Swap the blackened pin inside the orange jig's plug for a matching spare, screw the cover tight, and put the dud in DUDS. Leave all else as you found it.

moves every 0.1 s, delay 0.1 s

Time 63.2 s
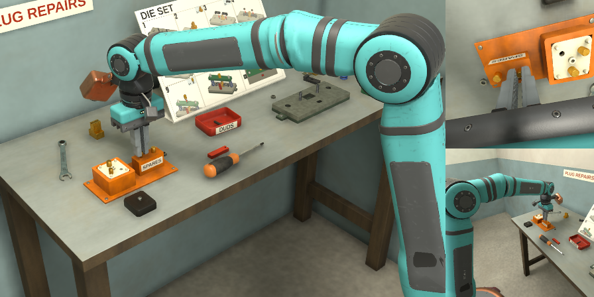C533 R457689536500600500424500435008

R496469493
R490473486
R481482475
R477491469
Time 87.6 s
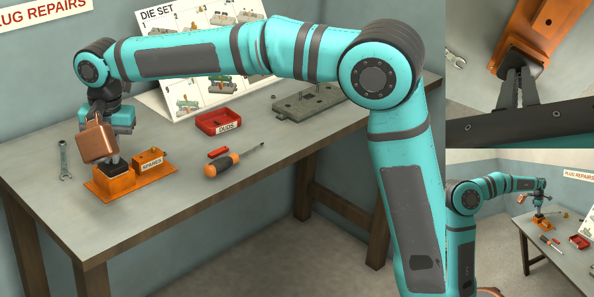C533 R442687524500600500595500469008

R501499500500572500500
R501499500500573500500
R502499499501572500500
R502499499500573500500
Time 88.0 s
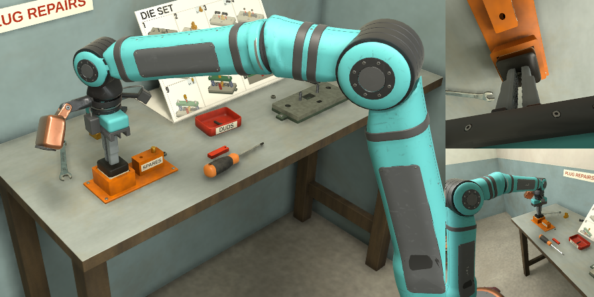C533 R442687524500600500541499409008

R502499499500573500500
R501499500500573500500
R501499500500572500500
R501499500501572500500
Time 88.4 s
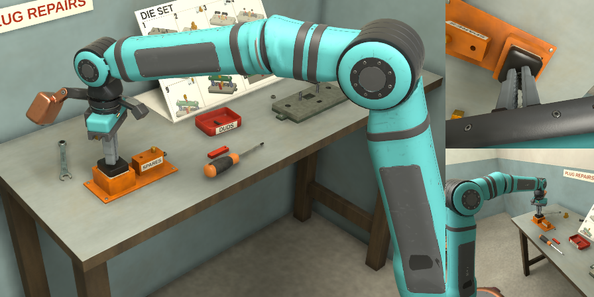C533 R442687524500600499460500408008

R501499499501572500500
R501499499500573500500
R501499499500573500500
R501499500500573500500
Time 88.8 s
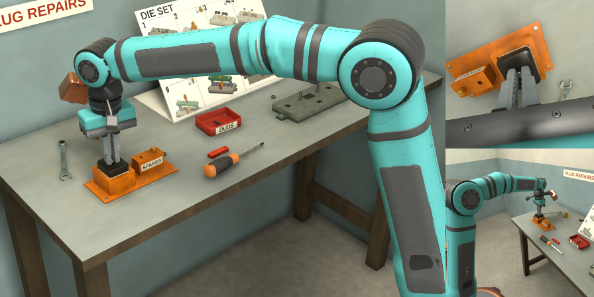C533 R442688524500600500405500468008

R501499500500573500500
R501499500500572500500
R501499500500572500500
R501499500500572500500
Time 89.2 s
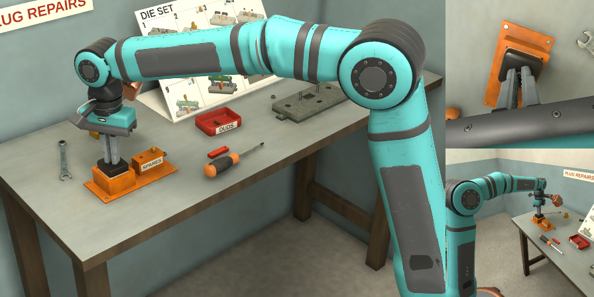C533 R442688524500600500413500549008

R501499500500573500500
R501499499500573500500
R501499499499573500500
R501499499499569500500
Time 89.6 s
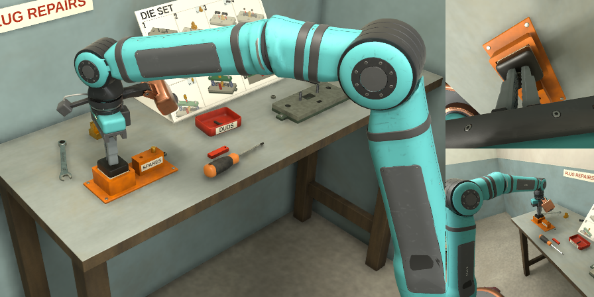C533 R442688524500600501478499598008

R501499500499550500500
hold
hold
hold
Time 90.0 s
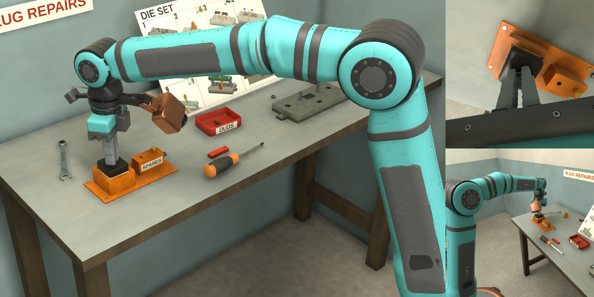C533 R442688524500600500521500598008

R501499500500500500500
hold
R501499499500500500510
R502499499500500500507
hold
R502498500
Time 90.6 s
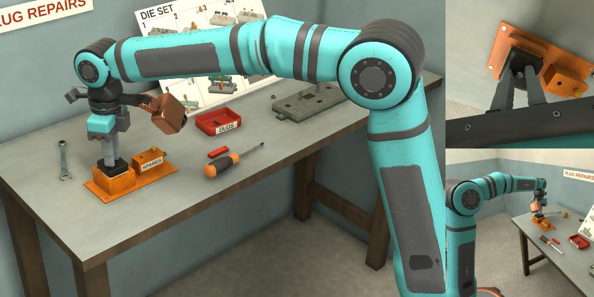C533 R442688524500600500522500598015

R501498500500488500500
R501498500500465500500
R501498500500444500500
R501498500500432501500
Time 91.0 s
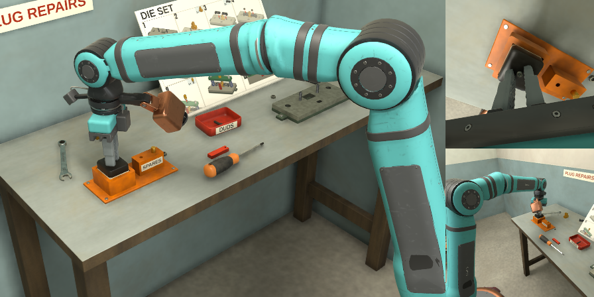C533 R442688524500600500501500600015

R501498500500428501500
R501498499500427501500
R501498499501427500500
R501499499501427501500
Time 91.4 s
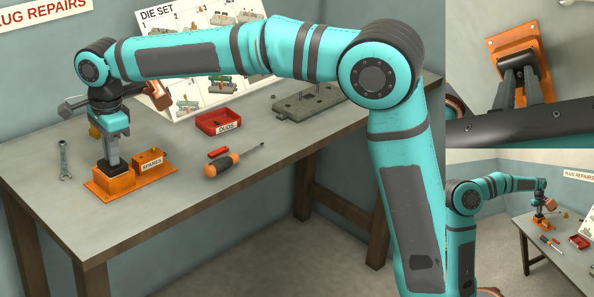C533 R442688524500600499428501569015

R501499500501428501500
R502499500500428501500
R502498500500428501500
R502498500500427501500
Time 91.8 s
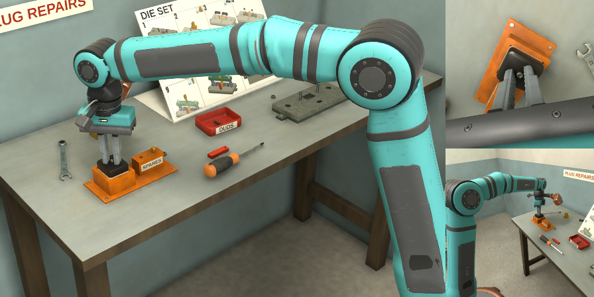C533 R442688524500600500400500493015

R501498500500427501500
R501498500500427501500
R501498500500428501500
R501498500500428501500
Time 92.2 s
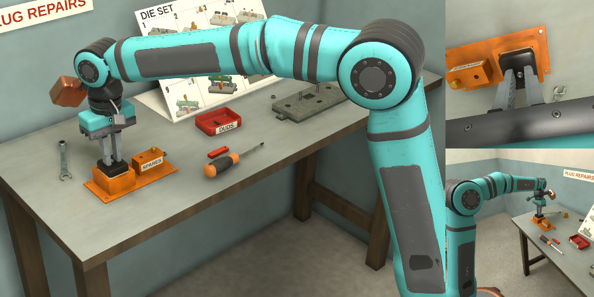C533 R442688524500600500439500421015

R501498500500427500500
R501499499500427500500
R501499499500427500500
R502499500500428501500
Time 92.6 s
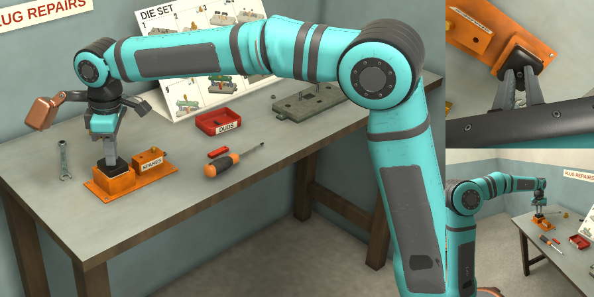C533 R442688524500600500517500402015

R502498500500428501500
R501498500500428500500
R501498500500427500500
R501498500500427499500
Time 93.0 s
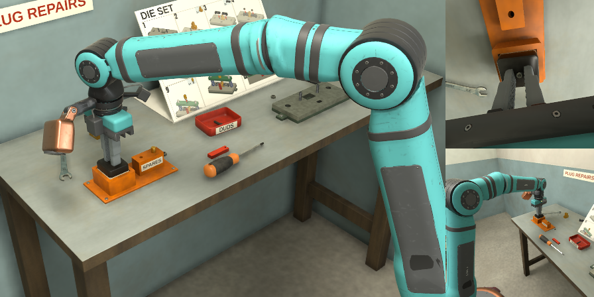C533 R442688524499600501584501446015

R501498500500427500500
R501498499500427500500
R501499499500427500500
R501499500500428499500
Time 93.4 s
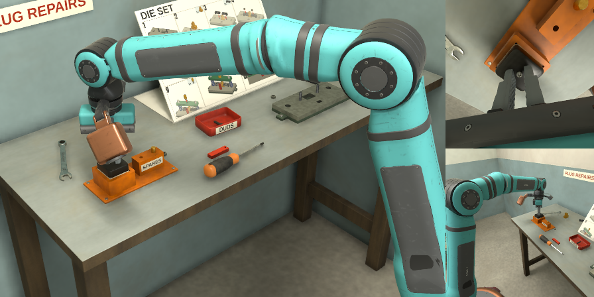C533 R442688524499600500596501527015

R501499500500440499500
R501498500500462500500
hold
hold
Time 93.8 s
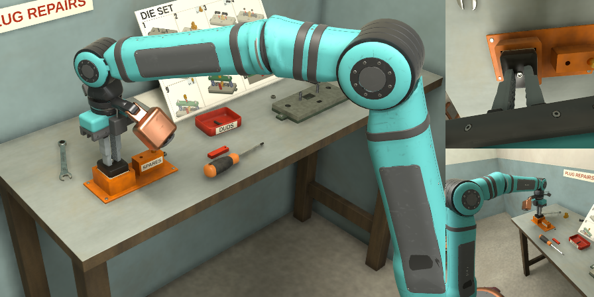C533 R442688524500600499562501579015

R501499500501500500485
R501499500
hold
hold
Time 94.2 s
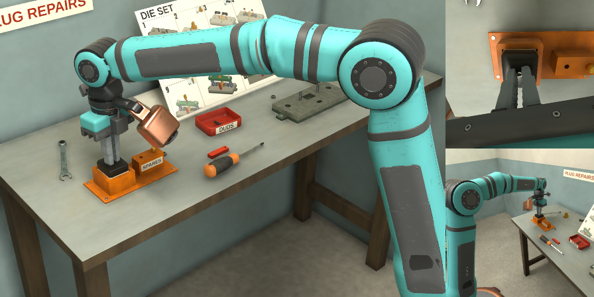C533 R442688524500600500560500580008

R501499500500513500500
R501499500500535500500
R501499500500556500500
R501499499500568500500
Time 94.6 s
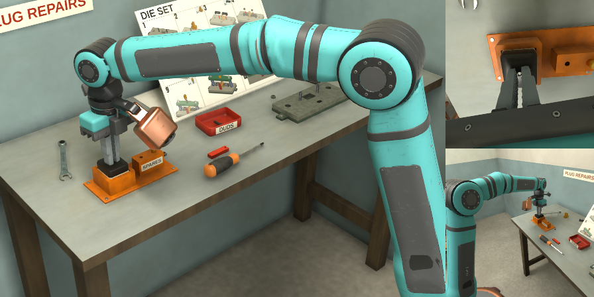C533 R442688524500600500576500565008

R502499499500571500500
R502499499499572500500
R502499500499572500500
R501499500499573500500
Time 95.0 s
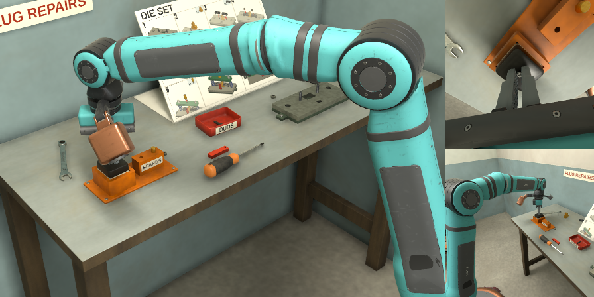C533 R442688524500600500599500490008

R501499500500573500500
R501499500501573500500
R501499500501572500500
R502499500500572500500
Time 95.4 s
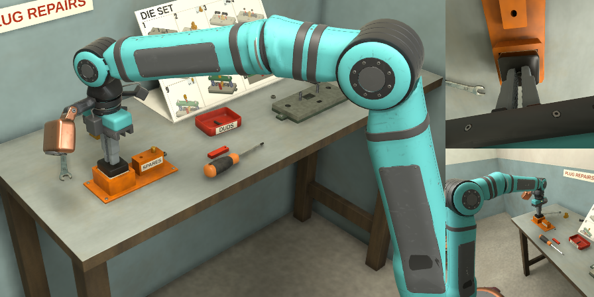C533 R442688524500600500559500419008

R502499500500573500500
R502499499500573500500
R501499499501573500500
R501499499501572500500
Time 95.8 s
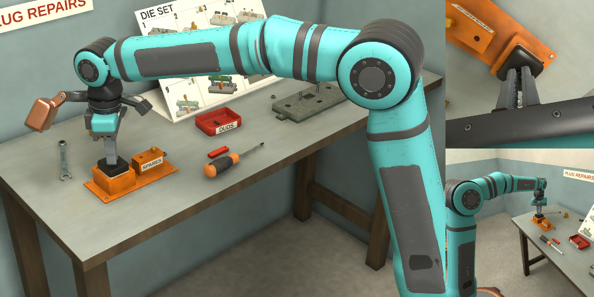C533 R442688524500600500480500402008

R501499499500572500500
R501499499500573500500
R501499499500573500500
R501499499500573500500
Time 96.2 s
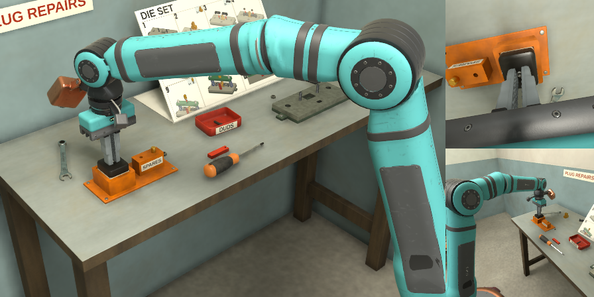C533 R442688524500600500414500449008

R501499499500572500500
R501499500500572500500
R501499500500573500500
R501499500500573500500
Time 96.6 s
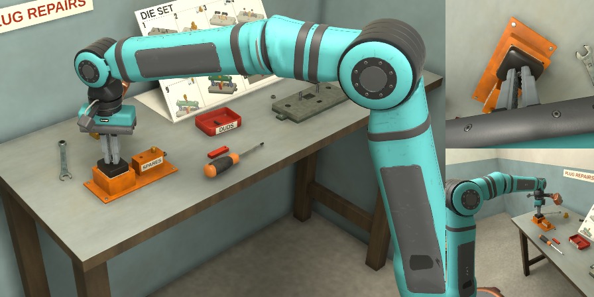C533 R442688524500600500405500530008

R501499500500573500500
R501499499500572500500
R501499499499572500500
R501499500499573500500
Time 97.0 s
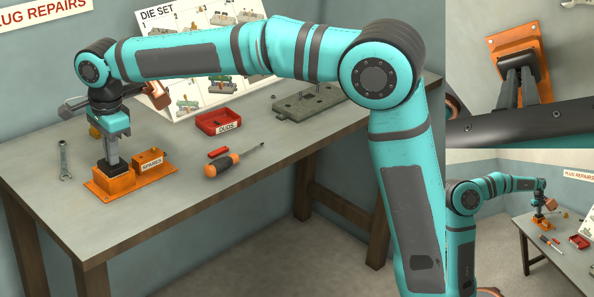C533 R442688524500600500458500591008

R501499500499560500500
R501499500500538500500
hold
R501499500500505500500
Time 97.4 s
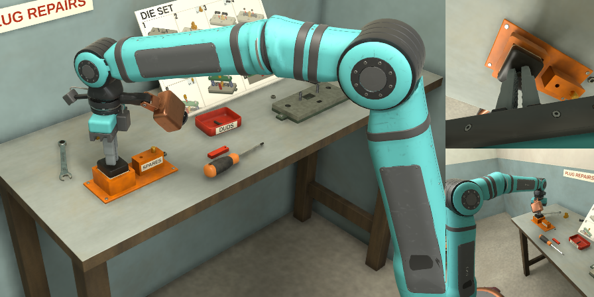C533 R442688524500600500520500598008

hold
hold
R501499499500500500510
R501499499500500500507
